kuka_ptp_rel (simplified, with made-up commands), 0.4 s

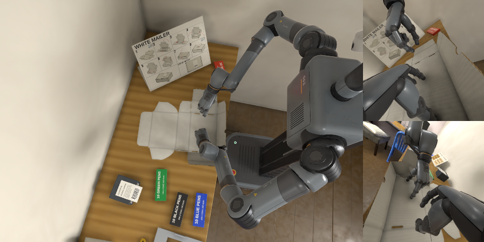R joints 23 59 -64 116 48 -33 -3, 434 -96 88, 3 5 -100, 44 90 6, 16, tips 18 25 122, 26 70 123, 6 44 72, -13 40 65. L joints 50 49 -103 99 24 -12 36, 429 49 17, -1 -2 -100, -38 93 -2, 60, tips 16 7 123, 28 -96 126, 6 -44 67, -13 -41 59. Torso joints 802. Base. Camera 486 406 1309, 6 -33 -94, -99 -15 -1

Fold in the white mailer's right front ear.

R: PTP_REL {A1 -0.98, A2 1.02, A3 0.41, A4 1.32, A5 -0.99, A6 0.41, A7 0.81}
R: GRIP(13.4)
R: SET_thumb({thumb_x 1.2, thumb_y 22.8, thumb_z -9.3})
R: SET_index({index_x -1.7, index_y -20.8, index_z -9.7})
R: SET_middle({middle_x 0.0, middle_y -0.1, middle_z -2.7})
R: SET_ring({ring_x 0.1, ring_y -0.1, ring_z -2.8})
L: PTP_REL {A1 1.26, A2 1.58, A3 0.14, A4 2.92, A5 0.49, A6 -0.18, A7 0.39}
L: GRIP(39.5)
L: SET_thumb({thumb_x -0.1, thumb_y 5.5, thumb_z -0.1})
L: SET_index({index_x 0.0, index_y -5.3, index_z -0.2})
L: SET_middle({middle_x 0.0, middle_y -0.6, middle_z -1.9})
L: SET_ring({ring_x -0.1, ring_y -1.6, ring_z -2.6})
